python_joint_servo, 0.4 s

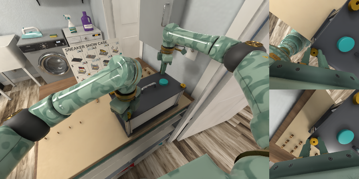R joints 97 46 -92 66 126 -108 166, 572 -374 1054, 0 0 -100, -93 37 0, 26. L joints 74 -4 -70 99 132 -149 -168, 349 -79 1054, 1 0 -100, 59 -81 0, 24. Torso joints 379. Base. Head -20 45. Camera 129 -28 1419, 67 -24 -70, -34 -94 0
right.servo_j([1.688, 0.797, -1.611, 1.144, 2.205, -1.893, 2.904])
right.gripper.move(0.026)
left.servo_j([1.297, -0.076, -1.224, 1.719, 2.299, -2.604, -2.926])
left.gripper.move(0.024)
torso.move(0.379)
base.move(0.000, 0.000, 0.000)
head.move(-0.351, 0.779)

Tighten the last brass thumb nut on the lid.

right.servo_j([1.687, 0.794, -1.612, 1.137, 2.206, -1.893, 2.908])
right.gripper.move(0.000)
left.servo_j([1.296, -0.077, -1.222, 1.716, 2.299, -2.607, -2.937])
left.gripper.move(0.000)
base.move(0.000, 0.000, -0.001)
head.move(-0.349, 0.779)
